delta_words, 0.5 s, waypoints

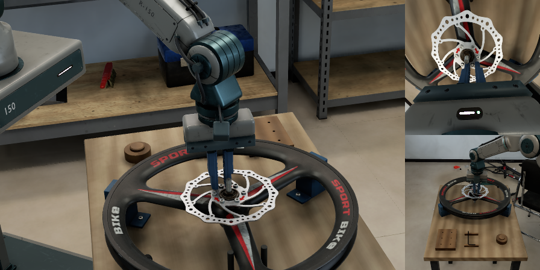R 2 637 945, 0 100 0, -99 0 -13, 11. Camera 745, -2 50 86, 100 5 0

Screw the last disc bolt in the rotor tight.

R near 1 ccw 50 close 2
